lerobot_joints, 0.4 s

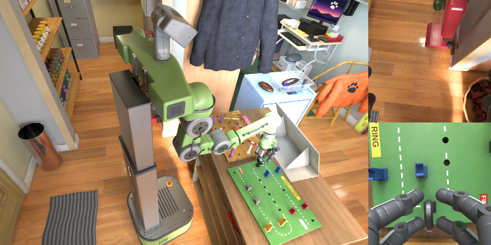R joints 7 -8 75 39 113 137 -53, 514 -312 120, -5 -26 -97, -98 18 0, 13, tips 18 -14 147, 18 15 146, -18 15 146, -18 -15 146. L joints 84 -15 89 64 130 138 -145, 138 679 314, 8 49 -87, 99 -17 0, 126, tips 18 74 147, 18 -74 147, -18 -74 147, -18 74 147. Torso joints 741. Base. Camera -280 -704 1093, 38 61 -70, 88 -47 6
{"right_j1.pos": 6.5, "right_j2.pos": -8.1, "right_j3.pos": 75.5, "right_j4.pos": 39.4, "right_j5.pos": 112.5, "right_j6.pos": 136.9, "right_j7.pos": -52.5, "right_grip.pos": 10, "right_thumb_x.pos": 18.4, "right_thumb_y.pos": -13.5, "right_thumb_z.pos": 146.8, "right_index_x.pos": 18.4, "right_index_y.pos": 15.0, "right_index_z.pos": 146.4, "right_middle_x.pos": -18.4, "right_middle_y.pos": 15.3, "right_middle_z.pos": 146.3, "right_ring_x.pos": -18.4, "right_ring_y.pos": -14.9, "right_ring_z.pos": 146.4, "left_j1.pos": 84.3, "left_j2.pos": -15.4, "left_j3.pos": 88.8, "left_j4.pos": 64.2, "left_j5.pos": 129.8, "left_j6.pos": 137.8, "left_j7.pos": -145.4, "left_grip.pos": 100, "left_thumb_x.pos": 18.4, "left_thumb_y.pos": 74.0, "left_thumb_z.pos": 146.6, "left_index_x.pos": 18.4, "left_index_y.pos": -74.1, "left_index_z.pos": 146.5, "left_middle_x.pos": -18.4, "left_middle_y.pos": -74.1, "left_middle_z.pos": 146.5, "left_ring_x.pos": -18.4, "left_ring_y.pos": 74.1, "left_ring_z.pos": 146.5, "t1.pos": 741.4, "forward.pos": 0.0, "left.pos": 0.0, "turn_left.pos": 0.0}

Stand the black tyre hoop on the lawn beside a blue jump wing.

{"right_j1.pos": 6.5, "right_j2.pos": -8.1, "right_j3.pos": 75.5, "right_j4.pos": 39.4, "right_j5.pos": 112.5, "right_j6.pos": 136.9, "right_j7.pos": -52.5, "right_grip.pos": 0, "right_thumb_x.pos": 18.4, "right_thumb_y.pos": -5.2, "right_thumb_z.pos": 146.8, "right_index_x.pos": 18.4, "right_index_y.pos": 7.4, "right_index_z.pos": 146.4, "right_middle_x.pos": -18.4, "right_middle_y.pos": 9.0, "right_middle_z.pos": 146.3, "right_ring_x.pos": -18.4, "right_ring_y.pos": -6.9, "right_ring_z.pos": 146.5, "left_j1.pos": 84.3, "left_j2.pos": -15.4, "left_j3.pos": 88.8, "left_j4.pos": 64.2, "left_j5.pos": 129.8, "left_j6.pos": 137.8, "left_j7.pos": -145.4, "left_grip.pos": 100, "left_thumb_x.pos": 18.4, "left_thumb_y.pos": 74.0, "left_thumb_z.pos": 146.6, "left_index_x.pos": 18.4, "left_index_y.pos": -74.1, "left_index_z.pos": 146.5, "left_middle_x.pos": -18.4, "left_middle_y.pos": -74.1, "left_middle_z.pos": 146.5, "left_ring_x.pos": -18.4, "left_ring_y.pos": 74.1, "left_ring_z.pos": 146.5, "t1.pos": 741.4, "forward.pos": 0.0, "left.pos": 0.0, "turn_left.pos": 0.0}
